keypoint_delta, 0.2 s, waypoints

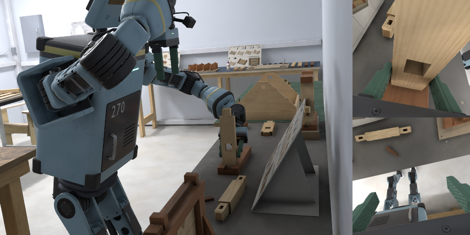R -34 121 1142, 1 100 0, -32 0 -95, 110. L 162 492 1494, -29 54 -79, -94 0 34, 59. Base. Camera 561, -2 22 98, 100 9 0

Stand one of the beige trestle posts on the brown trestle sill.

R501500501498500499498499499 L501501500481500507517501494 B500500500
